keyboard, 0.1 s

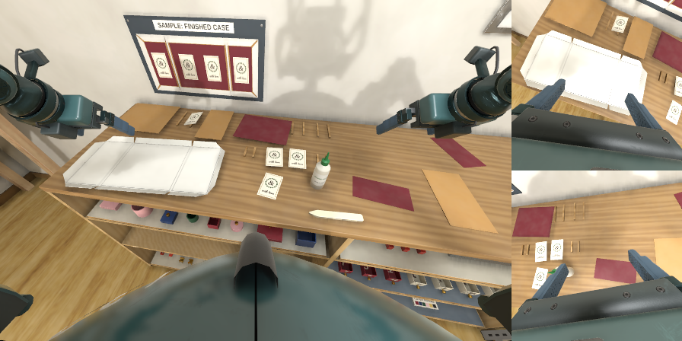R 349 262 364, -1 81 58, 100 1 0, 110. L -354 265 365, 0 82 57, 100 0 0, 110. Base. Head 0 48. Camera 487, 0 74 67, 100 0 0

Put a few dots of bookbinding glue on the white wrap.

B 1 5 -0.1
